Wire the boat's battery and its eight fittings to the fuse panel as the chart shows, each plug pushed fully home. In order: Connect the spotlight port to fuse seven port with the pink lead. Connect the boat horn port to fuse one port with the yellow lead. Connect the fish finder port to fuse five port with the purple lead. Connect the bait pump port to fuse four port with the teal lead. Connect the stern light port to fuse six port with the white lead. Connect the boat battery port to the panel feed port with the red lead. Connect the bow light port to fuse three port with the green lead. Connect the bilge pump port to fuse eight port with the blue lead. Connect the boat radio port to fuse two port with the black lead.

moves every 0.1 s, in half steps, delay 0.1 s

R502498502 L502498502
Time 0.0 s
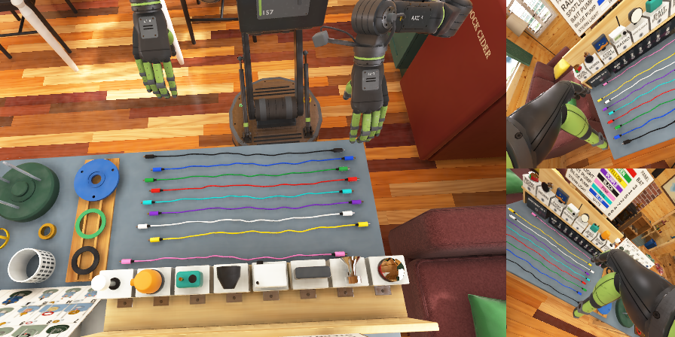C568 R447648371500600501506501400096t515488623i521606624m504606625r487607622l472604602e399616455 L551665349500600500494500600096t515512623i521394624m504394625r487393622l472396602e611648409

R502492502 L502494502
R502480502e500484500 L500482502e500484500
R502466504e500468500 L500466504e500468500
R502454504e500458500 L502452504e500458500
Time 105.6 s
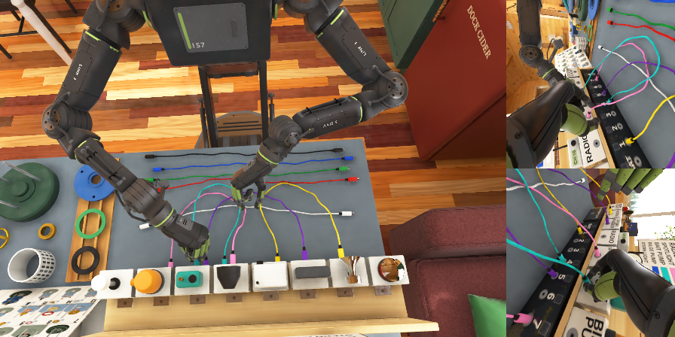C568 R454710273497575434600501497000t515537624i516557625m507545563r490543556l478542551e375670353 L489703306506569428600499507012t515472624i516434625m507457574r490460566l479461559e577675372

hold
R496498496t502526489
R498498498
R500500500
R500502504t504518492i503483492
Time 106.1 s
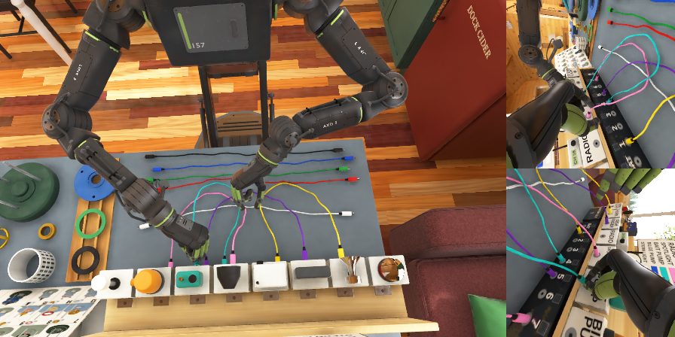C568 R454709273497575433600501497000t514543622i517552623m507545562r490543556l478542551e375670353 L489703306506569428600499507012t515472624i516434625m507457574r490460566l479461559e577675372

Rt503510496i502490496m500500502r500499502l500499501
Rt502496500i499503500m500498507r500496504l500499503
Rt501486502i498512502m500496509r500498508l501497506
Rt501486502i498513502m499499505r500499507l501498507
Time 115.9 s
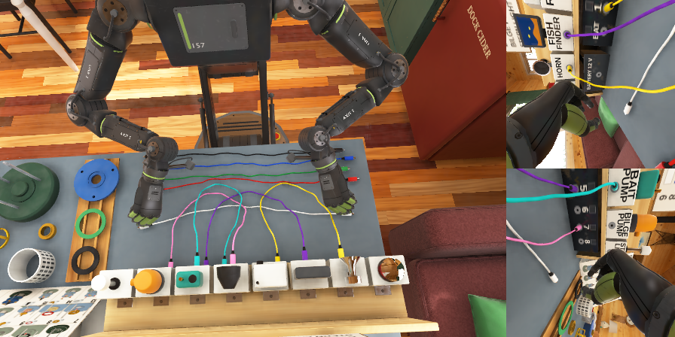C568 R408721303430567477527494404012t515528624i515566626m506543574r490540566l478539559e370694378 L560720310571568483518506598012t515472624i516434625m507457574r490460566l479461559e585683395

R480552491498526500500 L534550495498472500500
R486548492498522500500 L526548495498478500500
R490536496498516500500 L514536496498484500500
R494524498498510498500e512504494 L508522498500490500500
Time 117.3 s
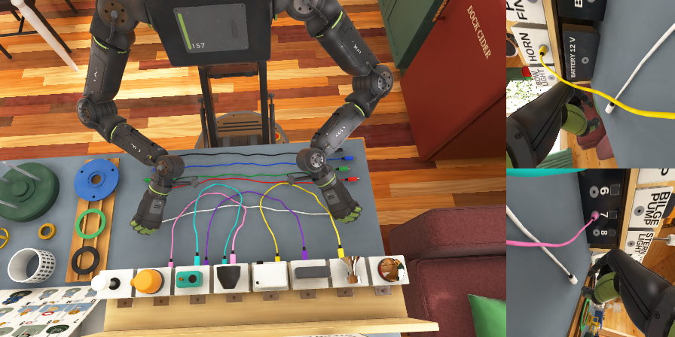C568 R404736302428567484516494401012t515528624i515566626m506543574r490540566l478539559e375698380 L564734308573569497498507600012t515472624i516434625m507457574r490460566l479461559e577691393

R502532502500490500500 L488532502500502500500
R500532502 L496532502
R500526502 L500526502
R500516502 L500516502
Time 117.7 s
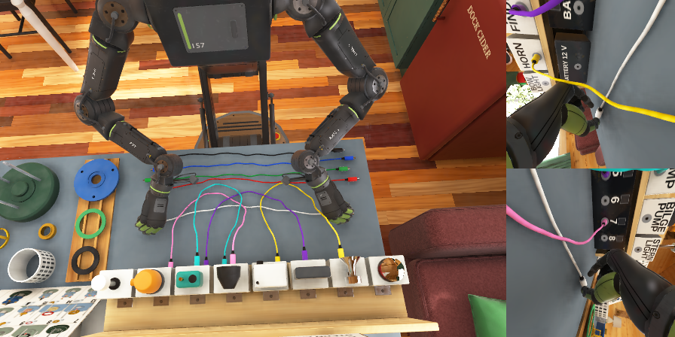C568 R405743302430568478525494403012t515528624i515566626m506543574r490540566l478539559e373698382 L560741308573568494501507600012t515472624i516434625m507457574r490460566l479461559e575694393

R500510502 L500508502
L500504502
Lt502500501
Rt505500501 Lt503501501
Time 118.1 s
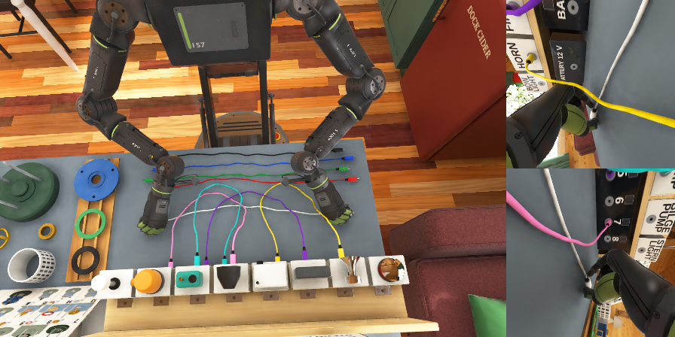C568 R406745302430567478525494403012t512528624i515566626m506543574r490540566l478539559e374699382 L560743309573568494501507600012t513472624i516434625m507457574r490460566l479461559e574695393

Rt506500501 Lt504501501
hold
Rt507500501 Lt505501501
R496502502t505506500i500494500 L502500502t504496500i500505500
Rt504506500 Lt502495500i500509500
Rt503507500i501494500 Lt502494500i500505500
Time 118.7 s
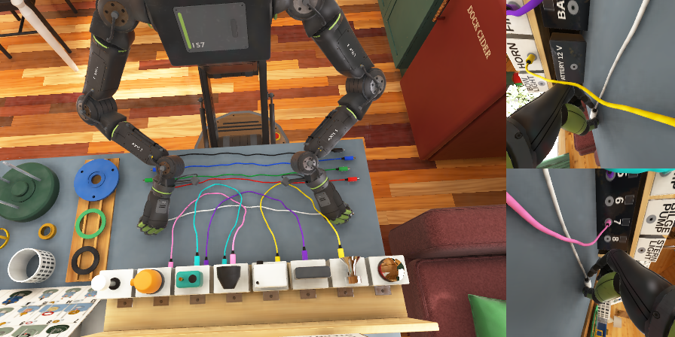C568 R406744302430567478525494403009t512529625i515564626m506543574r490540566l478539559e374699382 L560743309573568494501507600010t513471624i516436626m507457574r490460566l479461559e574695393

Rt503507500i501495500 L500500500i500505500
Rt503506498i501494498 Lt502495500
Rt504511497i502489497m500500498r500500498l500500498 Lt503496499i501505499
Rt503513496i502485495m500500497r500500497l501500497 Lt503491497i501509497m500500497r500500498l500500498
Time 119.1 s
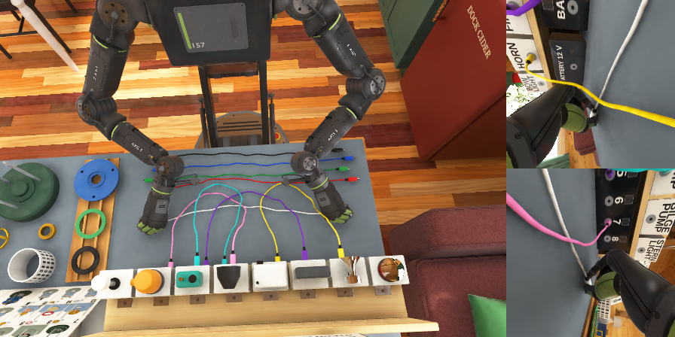C568 R405744302430567477525494403002t513534624i516560626m506543574r490540566l478539559e374699382 L560743309573568494501507600004t513467625i516441626m507457574r490460566l479461559e574695393

Rt503513496m500500497 Lt503487495i502512495r500500497l501500497
Rm500500497r500500497l501501498 Lm500500497
Rm500500497r500500497l501500498 Lt503487496i502513495m500500497r500500497l501499497
Rm500500497l500500498 L500498502i502513496m500500497r500500497
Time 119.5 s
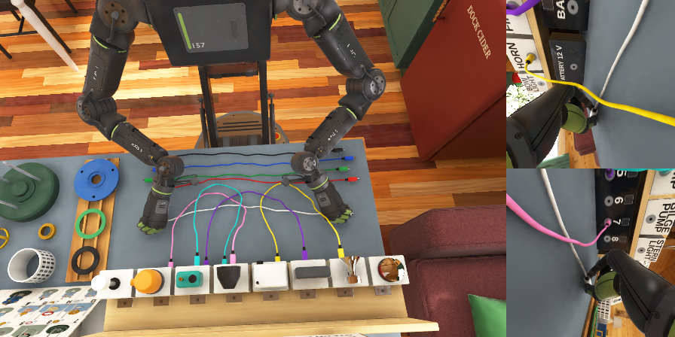C568 R405744302430567477525493403001t513535624i516559626m506543570r490540562l479540556e374699382 L560743308573568494501507600002t513466624i516442625m507456571r490460563l479461556e574695393

R498498504m500500497r500500497l500500498 L500494502m500500497l500499498
R498492506 L498488504t502491498i501509497m500500497r500499497l500500498
R500484510500498500500m500500497r500501497l500501498 L498480508500502500500t502494499i501506498m500500497l500500498e512488498
R501476520500494500500t502509498i502490497m500500497l500501498 L495474518500504500500m500500497l500499499
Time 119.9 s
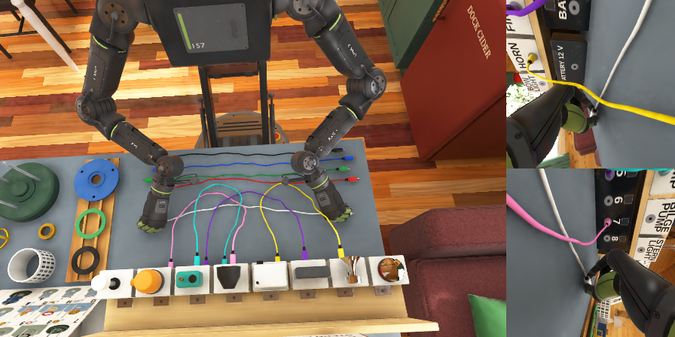C568 R405744302430568478525494403001t513535624i516558626m506544567r490540559l479540554e374699382 L560742309573569494501507600002t513467624i516443625m507456567r490459559l479460553e574695393

R501474540500488500500t501505499i501493498 L493472538500508500500r500499499
R498476560500480500500m500501499r500502500e449476532 L490476560500514500500t501493498
R497480582502472502500t502507498m500501500e437464544 L489480580500518498500t501492498
R497484598502468502500t501509497i501492497e430456556 L487484594502522498500t501491498i501507498
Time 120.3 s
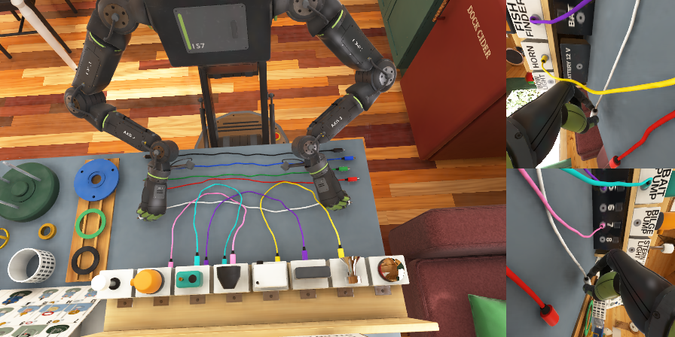C568 R406739312433567469537494407003t513534625i516558626m506544564r490542557l478541552e366695387 L558737318572568488510507599003t514467624i516443625m507456565r490458558l478459553e580691398

R499488606502466502500t502511497i502491497m500500499r499500499e430448562 L487486600502524500500t502490497i502509497m500499499r500499499l500500499
R499488604502464500500t501512496i502489496r499500499e436438558 L485488600502524500500t502489497i502511497r500499498
R497486590502464500500t502512496i502488496l500501499e442432548 L479486587502524500500t502488496i502512496m500499498l500499499
R496484572502466502500t502513496i502486495r500501499 L474484569502524500500t502487496i502513495
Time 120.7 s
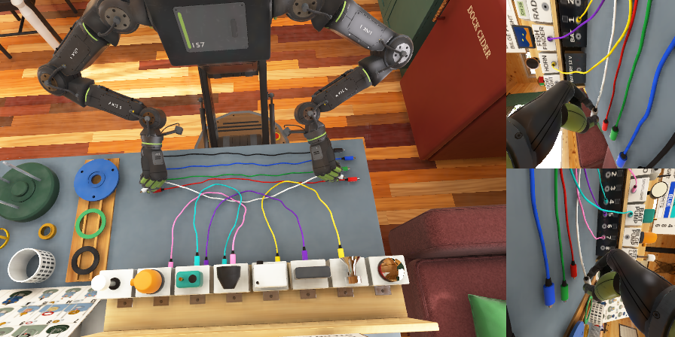C568 R406735334443568453560496420002t513535624i516558626m507545564r490542557l478541552e351684400 L555734339569568476528506596003t515466624i516442626m507455564r490457557l478459552e591681411

R497478542502468502500m500501499 L461480537502524498500
R498470510502472502500t501513496 L448474506500524498500
R497464478502474500500 L435470476502524498500t501489496i501511496l500500499
R497458456502474500500t501509497i501490497 L425466454502524498500t501493498i500507498
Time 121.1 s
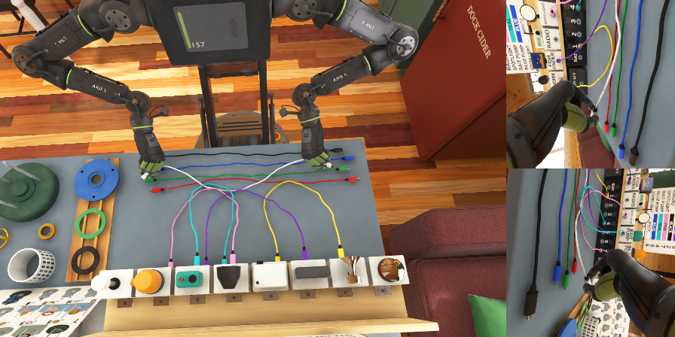C568 R406730340454567442577498436002t513535624i516558626m507545563r490543556l478542551e342670405 L545729345564568463545505589003t515466624i517443625m507455563r490457556l478458551e593677415

R498456446502474500500t501508498i501492498 L420462445502526500500t501494498i500506498m500500501l501501501
R496454446502476500500t501509498i501490497 L420462445502526500500t501492498i501507498r500500501e468530441
R496452448500476502500t502511497i502489496 L420462445500526500500t501493498i501507498m500501502
R496450448500474502500t502512496i502488495 L420462445500528500500t501491498i501508498
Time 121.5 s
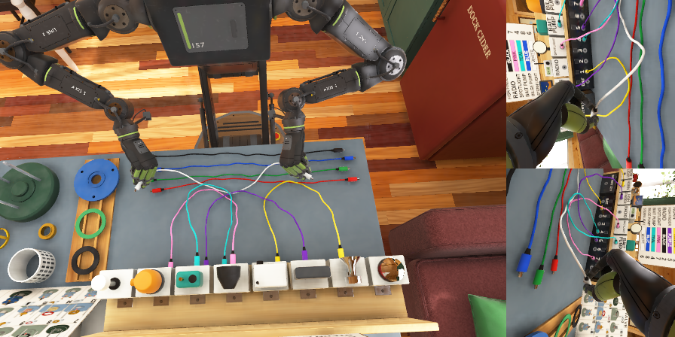C568 R405721329466568435588499452003t513534624i516558626m507545563r490543556l478542551e339658403 L527721332557568453562503579003t514467624i516442626m507455564r490457557l478459552e587686405

R496452448502472500500t502514495i502487495 L420462447502528500500t501490498i501509497m499500500
R496452448502474500500 L420462447502526500500t501489497i502511496r500500499l500499499
R498456452500476500500 L418468451500526500500t501488496i502512495m500499498
R497460456500478500500t502513496 L415474455500526502500t502486495i502513495e454502432
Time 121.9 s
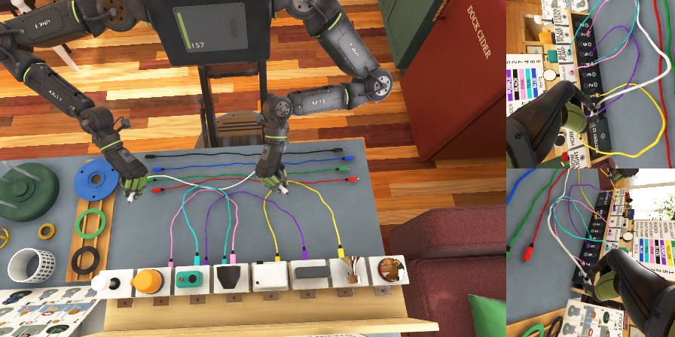C568 R405711317478569431596500470002t513535624i516558625m507545563r490543556l478542551e337650401 L508713320546568443576502564003t514467625i516443625m506455564r490457557l478458551e577690390

R497468464502482500500 L411482461502528502500
R501474472500486500500t502511497i502489496 L409488467502528500500i502512496
R501480478500488500500t501507498i501493498 L405494475500526500500t502486496
R501484480500490500500t501506498i501494498m500499501r500500501l501499501 L401500479500526500500
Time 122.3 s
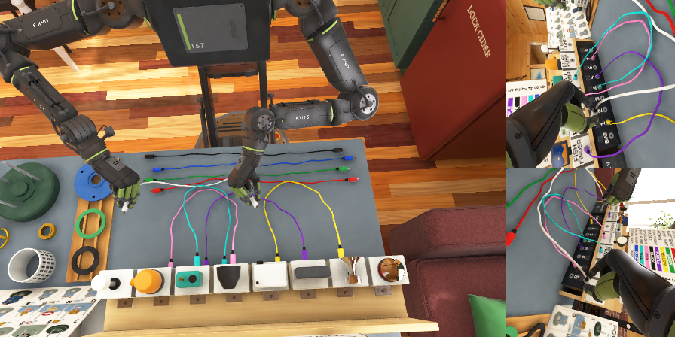C568 R405704308487569429599500483002t513534624i516558625m507545563r490543556l478542551e337648398 L488710311534568436588501547003t514466624i516443625m507455563r490457556l478458551e565691375

R501488482500492500500m500499502r500499501 L401504481500526500500
R503486482500492500500r500499502l501499502 L401502479502528502500
R503486482502492500500m500500502 L403502479502528502500
R503488482500492502500 L405504479500526502500
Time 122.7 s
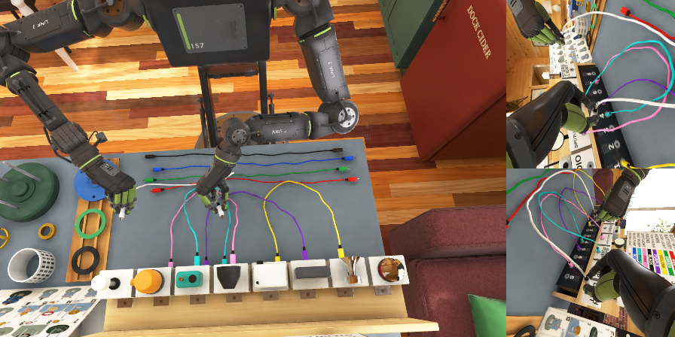C568 R404702304492569428599500489003t513534624i516558625m507544565r490542558l479541553e338648395 L464711305521569431596500529003t514466624i516443625m507455563r490457556l478458551e551692366

R503490478500490502500 L415510475500524500500
R503496472500490500500 L429518470502522500500
R503504464500492500500 L451532462502518502500e465482479
R503512458500492500500 L471546457500514502500e474486485
